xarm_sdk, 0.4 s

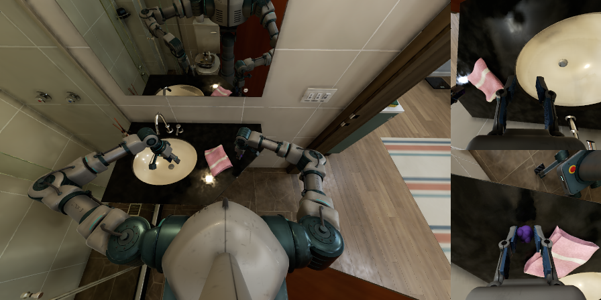R 464 -91 927, 0 0 -100, -85 52 0, 31. L 385 282 1024, -5 -21 -98, 26 94 -21, 39. Base. Head 0 62. Camera 53 2 1771, 47 0 -88, 0 -100 0
right.set_servo_cartesian([464.3, -91.3, 926.7, 179.9, -0.3, -121.5])
right.set_gripper_position(272)
left.set_servo_cartesian([384.7, 282.2, 1023.6, -167.7, 0.3, 164.7])
left.set_gripper_position(350)
base.move(0.0, 0.0, 0.0)
head.move(0.0, 61.9)

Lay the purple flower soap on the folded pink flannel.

right.set_servo_cartesian([458.5, -8.7, 951.4, 179.9, -0.5, -121.4])
right.set_gripper_position(173)
left.set_servo_cartesian([384.6, 282.7, 1023.5, -167.7, 0.3, 164.7])
base.move(-0.1, 0.0, 0.0)
head.move(0.1, 61.9)
